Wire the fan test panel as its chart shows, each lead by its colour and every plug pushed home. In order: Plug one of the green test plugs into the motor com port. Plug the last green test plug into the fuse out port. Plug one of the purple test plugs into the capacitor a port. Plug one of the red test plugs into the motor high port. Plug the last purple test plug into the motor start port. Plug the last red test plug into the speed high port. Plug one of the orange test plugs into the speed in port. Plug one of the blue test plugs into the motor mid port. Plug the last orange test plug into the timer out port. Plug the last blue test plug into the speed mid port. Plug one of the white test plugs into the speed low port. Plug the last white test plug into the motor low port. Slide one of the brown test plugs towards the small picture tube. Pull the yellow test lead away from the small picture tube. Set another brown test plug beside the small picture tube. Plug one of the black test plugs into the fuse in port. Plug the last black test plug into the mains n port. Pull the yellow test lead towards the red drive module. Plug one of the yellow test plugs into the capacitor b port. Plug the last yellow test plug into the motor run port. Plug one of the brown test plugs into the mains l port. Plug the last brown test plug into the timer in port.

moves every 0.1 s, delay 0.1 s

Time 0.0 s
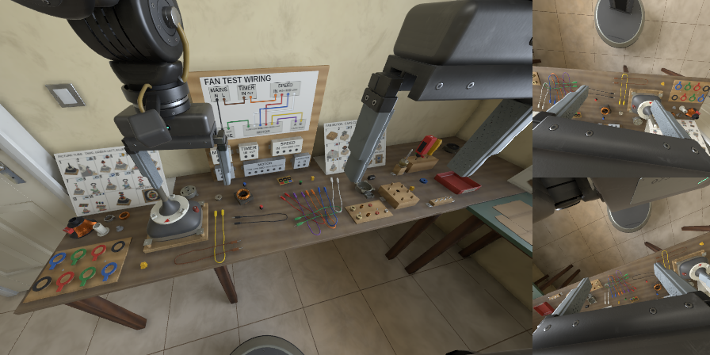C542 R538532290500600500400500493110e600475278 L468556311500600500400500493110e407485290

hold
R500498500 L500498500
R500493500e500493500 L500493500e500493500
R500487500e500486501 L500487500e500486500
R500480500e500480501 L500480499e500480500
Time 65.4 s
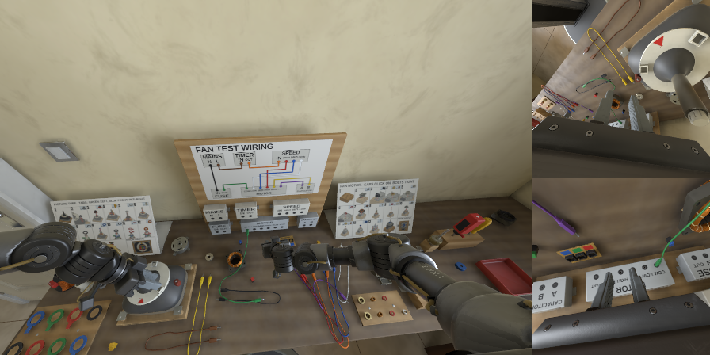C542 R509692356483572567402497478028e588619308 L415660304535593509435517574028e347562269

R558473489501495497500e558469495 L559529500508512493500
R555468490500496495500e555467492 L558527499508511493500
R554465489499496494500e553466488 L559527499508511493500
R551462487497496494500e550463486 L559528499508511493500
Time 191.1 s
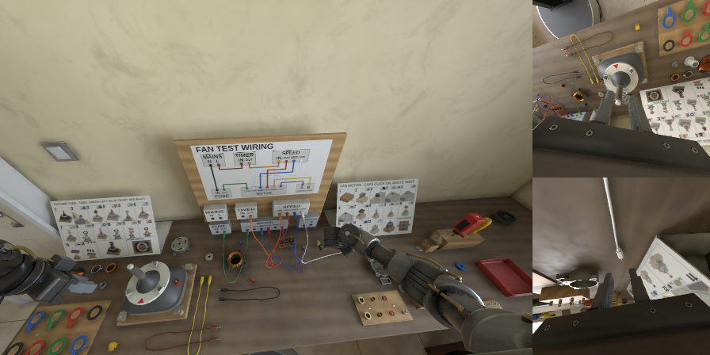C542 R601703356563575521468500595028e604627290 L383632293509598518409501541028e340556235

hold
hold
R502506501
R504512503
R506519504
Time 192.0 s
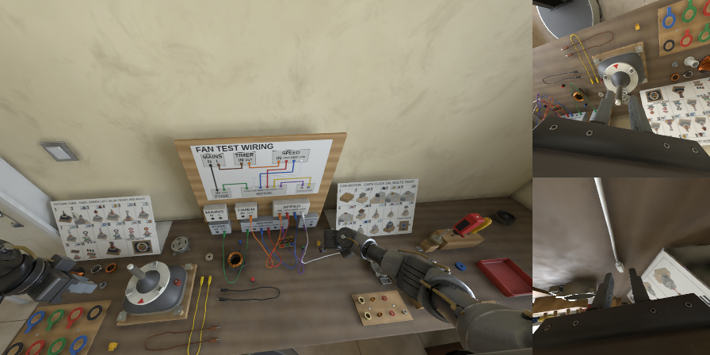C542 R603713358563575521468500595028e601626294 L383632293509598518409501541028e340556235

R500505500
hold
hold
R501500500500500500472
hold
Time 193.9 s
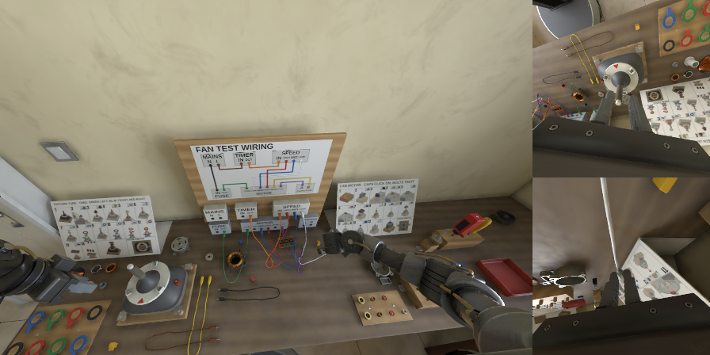C542 R593695358556572542448491585011e613622290 L383632293509598518409501541028e340556235

R457462494506481497500
R455464493506481497500
R454466493505482497500e492490518
R452468492505483496500e485497516
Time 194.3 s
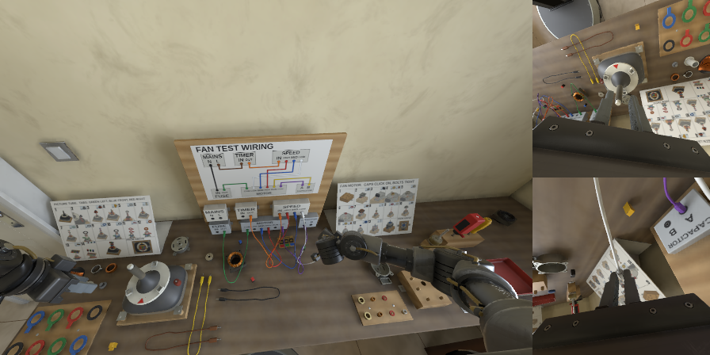C542 R576679355544565562426487566011e616615295 L383632293509598518409501541028e340556235

R448471491504484496500
R445474491503484496500
R442479491501485497500
R440483491500485497500
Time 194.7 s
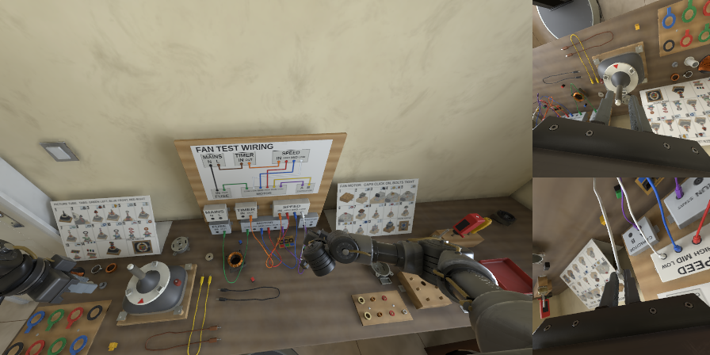C542 R555667352531559574412488547011e609615301 L383632293509598518409501541028e340556235

R439488492499486497500
R438492492498487498500
R438496493497488499500
R437499494497488499500
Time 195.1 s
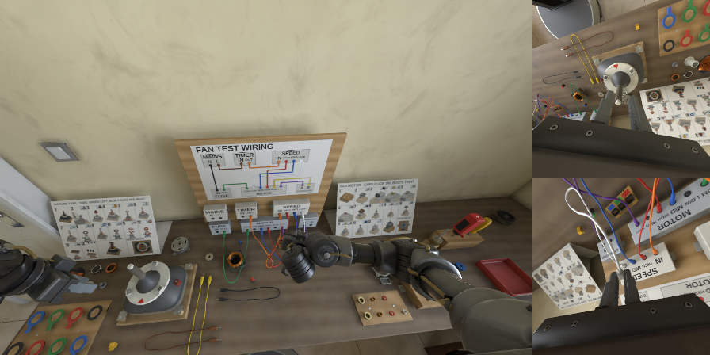C542 R530662349518559578405492529011e594621304 L383632293509598518409500541028e340556235

R437504497496488499500
R437509498496488499500
R439515501495489499500
R442520505495489499500
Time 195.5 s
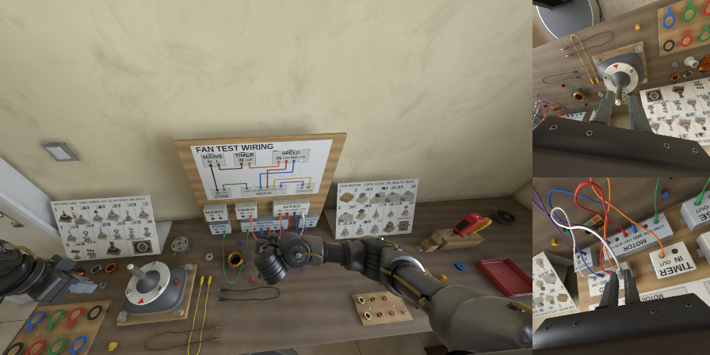C542 R508663347508563577401494515011e575623308 L383632293509598518409500541028e340556235

R446529510495489499500
R453536514495490498500
R465545518495492498500e456475515
R478551522494494499500e463480509
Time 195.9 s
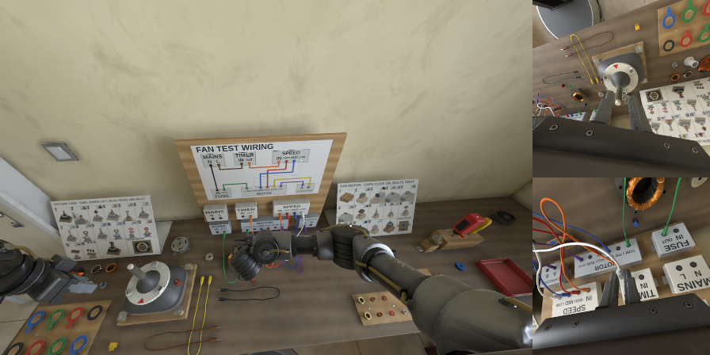C542 R485672350498567574400497500011e555617314 L383632293509598518409500541028e340556235

R496550526494495499500
R510545527493497499500
R520533526495498499500
R523522524
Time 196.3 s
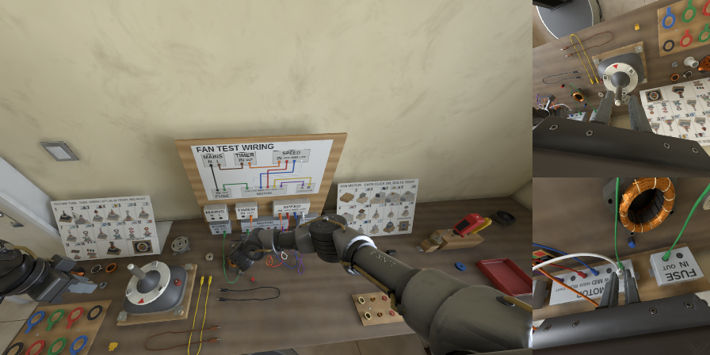C542 R477692359495572569400500492011e544611316 L384632293509598518409501541028e340556235

R520513519499500500500
R514508513
R507504507
R504502503
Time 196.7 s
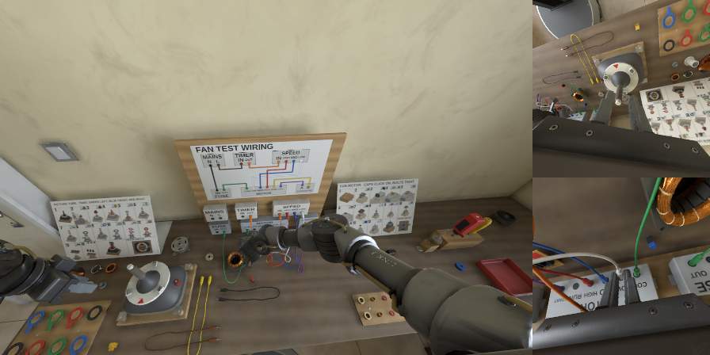C542 R485701369494575566400500491011e546612316 L383632293509598518409500541028e340556235

hold
hold
hold
R500500500
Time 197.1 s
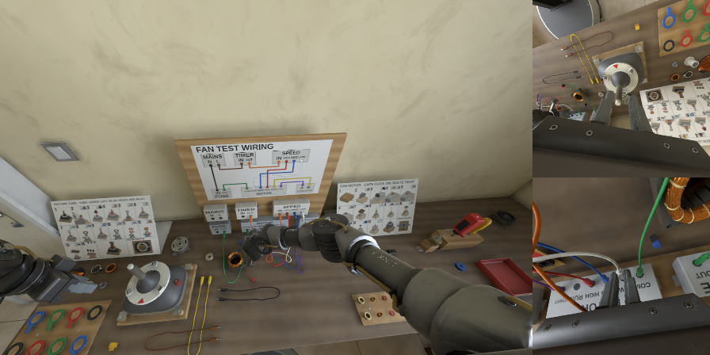C542 R486701369495575566400500491011e547612316 L383632293509598518409501541028e340556235

R500501501
R501503502
R501505504
R501505507
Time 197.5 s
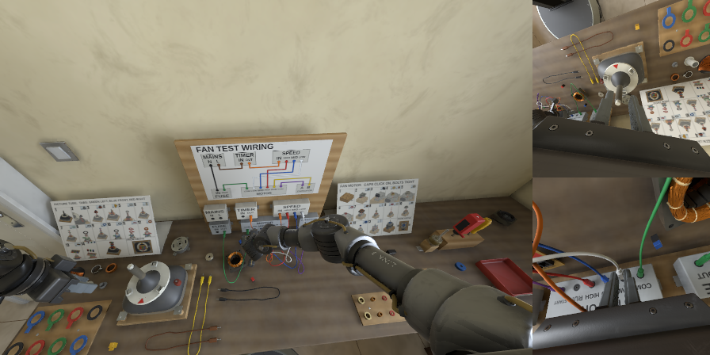C542 R487702370495575566400500491011e546612316 L383632293509598518409501541028e340556235

R500504509
R500502509e493497500
R499500509499500500500
R499499512
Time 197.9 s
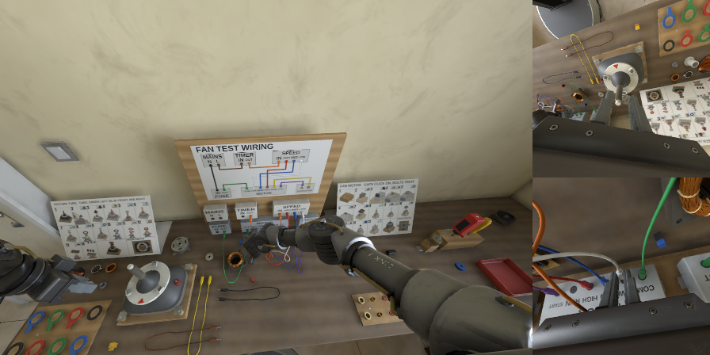C542 R486703374494575566400500491011e544612315 L383632293509598518409501541028e340556235

R499499516
R500500519
R500500518
R500499518
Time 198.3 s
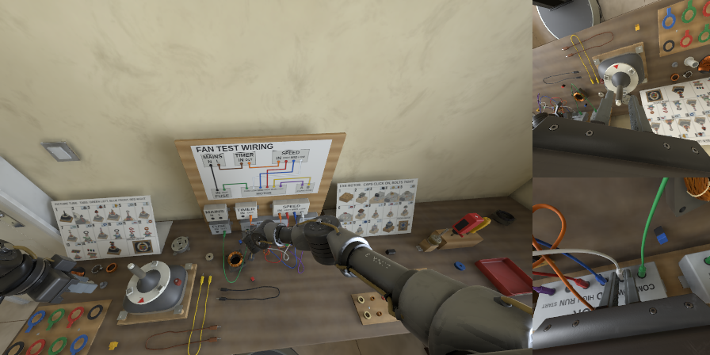C542 R485703378494576564400501491011e540612316 L383632294509598518409500541028e340556237

hold
hold
hold
R501500507
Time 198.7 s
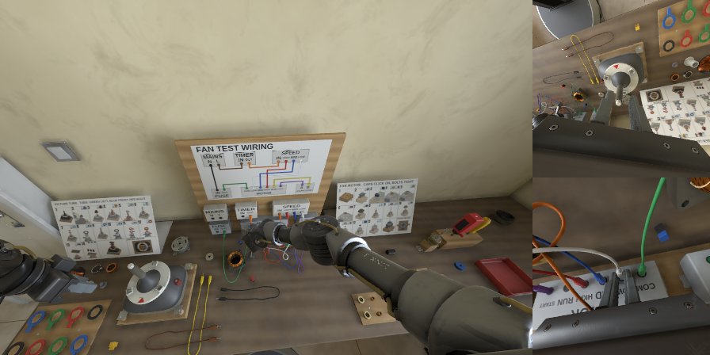C542 R485703378495576564400501491011e539611315 L383632294509598518409500541028e340556236

R501500503
R500500500
R500500498500500501517
R500500498
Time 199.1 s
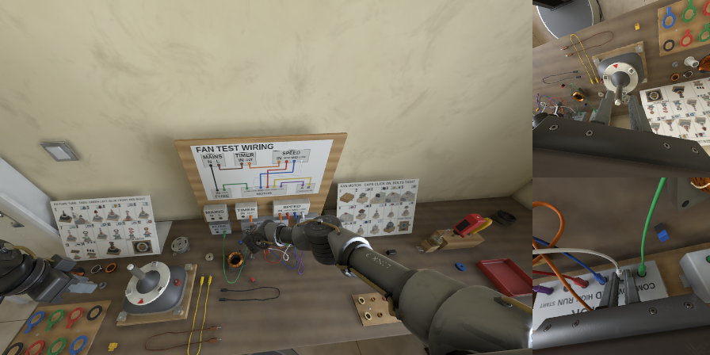C542 R486703377495575565400501491011e541612314 L383632293509598518409501541028e340556235

R500500498500500500500
hold
hold
hold
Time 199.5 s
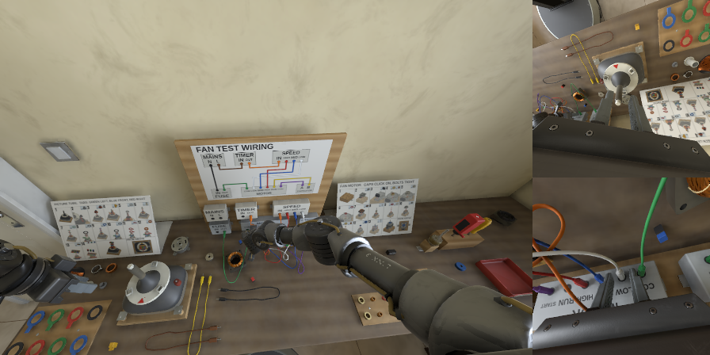C542 R486703377494575566400500491028e541612315 L383632294509598518409501541028e340556235

hold
hold
R501494493 L505507500499503499500
R502487487e515493510 L511516501498506497500
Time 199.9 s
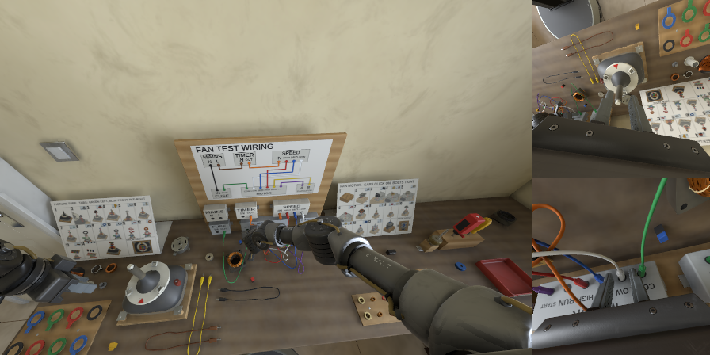C542 R486703376494575565400500491028e541612315 L383632293509598518409501541028e340556235

R508476482499500499500e526488515 L519528502498510496500
R515465482498499498500e534485517 L527537501497513494500
R525457491497498496500e541483517 L533544499498516493500
R534453501497497495500e542482516 L538548497499518493500
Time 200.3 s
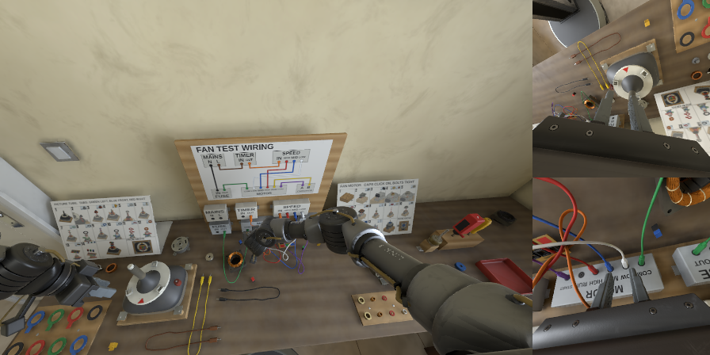C542 R490692369495577564401502490028e551608320 L392645294518598512417508554028e341556242

R540455508496497494500e541481514 L540548495500518493500e507520536
R543457510495496494500e539480511 L542547492502517493500
R547459512495496494500e539478510 L544545487503517494500
R550462510495497495500e540477508 L545542484505516496500
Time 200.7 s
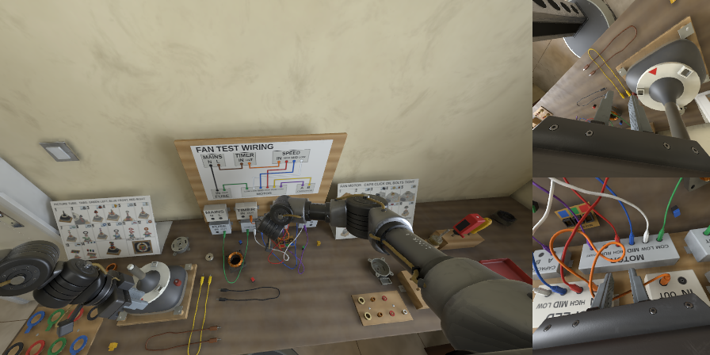C542 R505675372497581559402508484028e568600325 L408665291529595507433515573028e344563257

R555466508496497496500e545476505 L547540482506516496500
R559471506496497497500 L548538480507517496500
R568476502496498498500 L549537479508518495500
R581477498497500500500 L552534479509519494500
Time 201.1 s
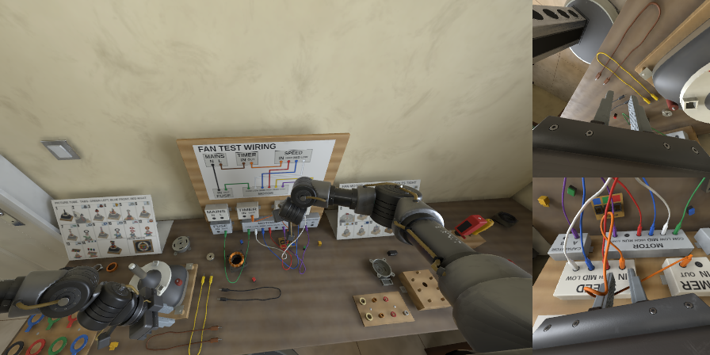C542 R523663372496585553404511476023e587592327 L428682284536593506454512588028e353577269

R591480490498501501500e575480477 L554531480510519494500
R595483482498501502500e574479471 L555529481509520493500
R513501497501500502500 L511495498500499502500 B500500500
R518500498
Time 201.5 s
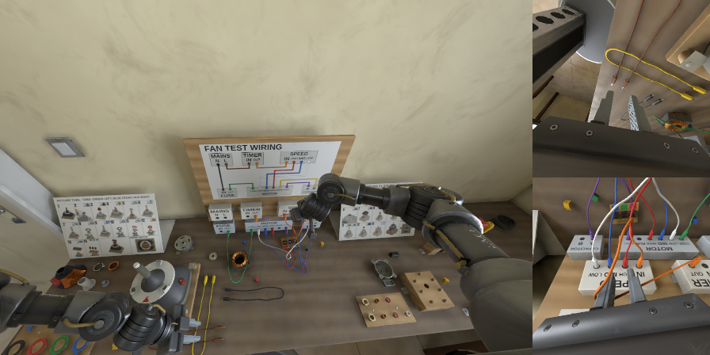C542 R539660370494587549405509471021e610589323 L450695277548588505478506597028e369595275

L496485505
R525496500501503501497 L509498498
hold
hold
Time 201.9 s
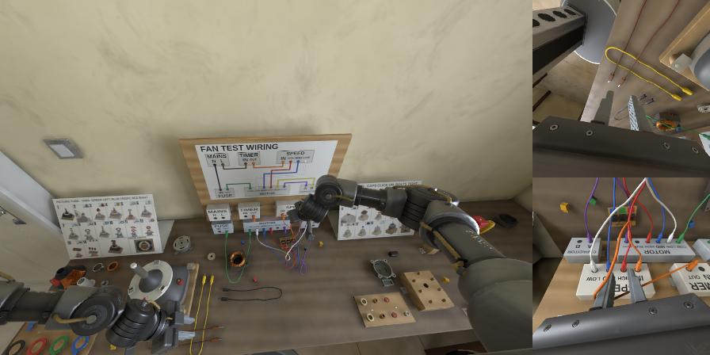C542 R533662369491588547405507469021e602590322 L441690279542590507469508595028e360591273

hold
R515492501
hold
R519496502
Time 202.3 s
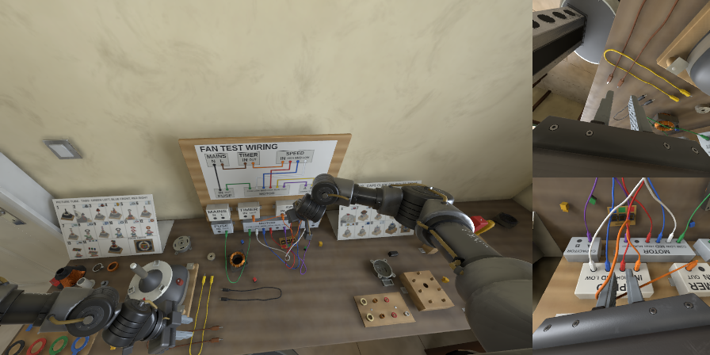C542 R533662369492588548405508470017e601590324 L440691279543590507469508595028e360590272

hold
R517496501
R515495501
R514495501
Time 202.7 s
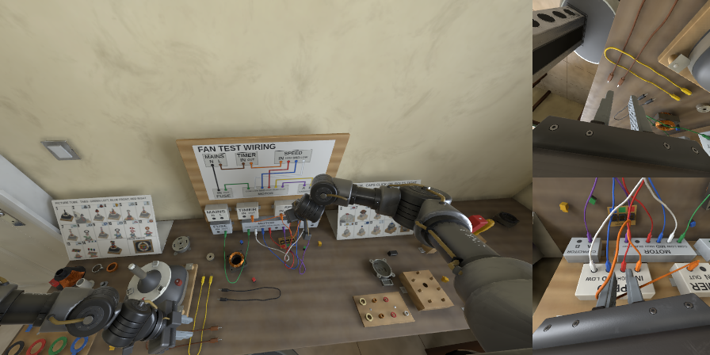C542 R531662369492587548405507470017e598590323 L439690279543590507469508595028e358590272

R515495501 L504498498
R515496501
R515496501
R511495500501503501500
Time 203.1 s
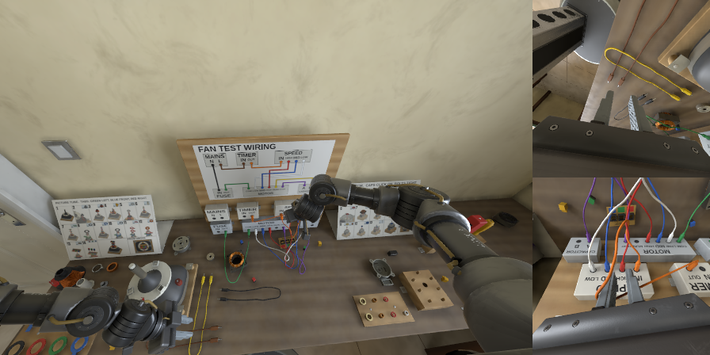C542 R530663370492587548405508470018e598590324 L439690279542590507469508595028e357590272

R505495498501504501500 L502499498
R497495497501505502500
R491496495501506503500
R485497494500506503500e482500506
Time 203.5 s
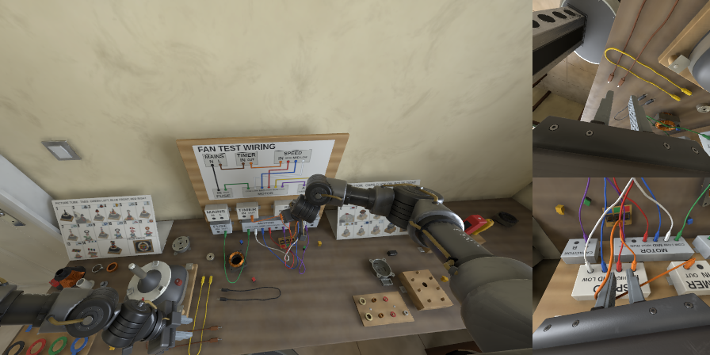C542 R527662369492587549404506474020e594591325 L438690279542590507469508595028e357590272

R480498494500506503497
R476498495500505503497
R475500495500504503500
R480500496500503502500
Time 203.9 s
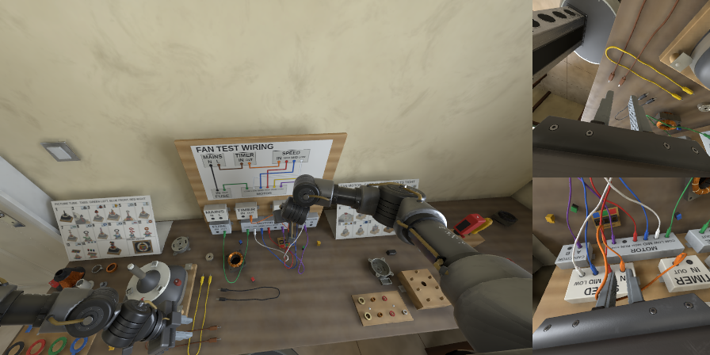C542 R518661367492587549402502481018e585592327 L438690279542590507469507595028e356590272

R487500496499503501500
R494500498
R498500499500501501500 L501499500
hold
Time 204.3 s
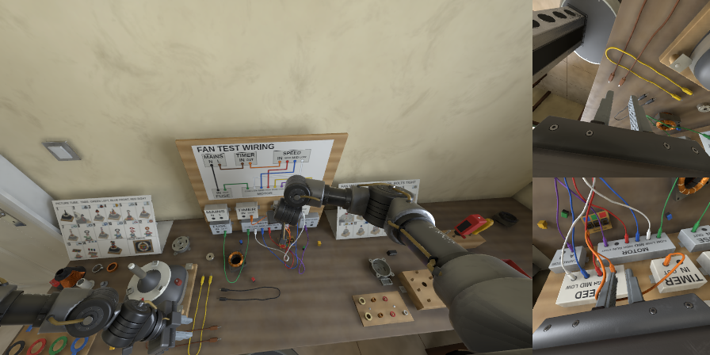C542 R513661366493587549401501484018e579593328 L438690279542590507469508595028e356590272

hold
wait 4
R500499501
hold
hold
